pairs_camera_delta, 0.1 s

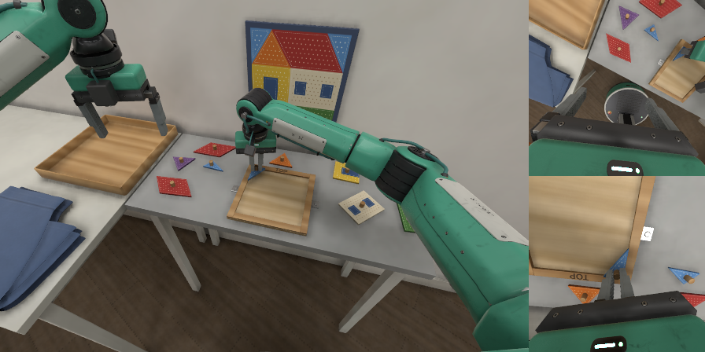R -25 -30 749, -1 67 74, -100 4 -4, 12. L -266 -93 489, 0 70 72, 100 -5 4, 110. Base. Camera 556, 0 -70 -72

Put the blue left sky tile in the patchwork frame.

R: position x=+0 y=+4 z=+5 grip=-12 | L: position x=+0 y=+0 z=+0 | base forward=+0 left=+0 turn_left=+0.0
